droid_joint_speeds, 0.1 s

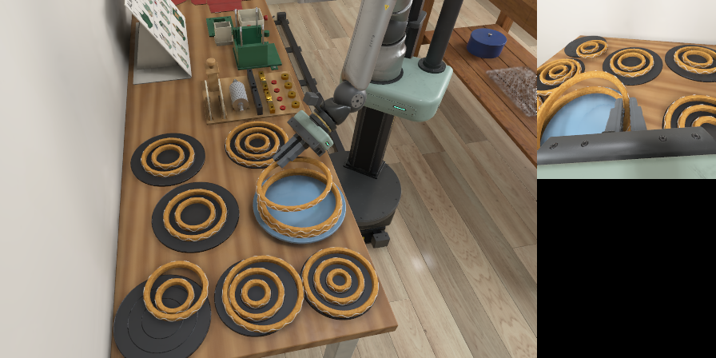R joints -9 28 -5 125 -130 38 -22, 616 -59 911, 75 -43 -50, -49 -87 0, 9. Torso joints 460. Camera 1236 255 1621, -58 -33 -75, -49 87 0

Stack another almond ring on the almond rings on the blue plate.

[-0.01, 0.00, 0.00, 0.00, 0.01, 0.00, -0.01, 0.93, 0.000]
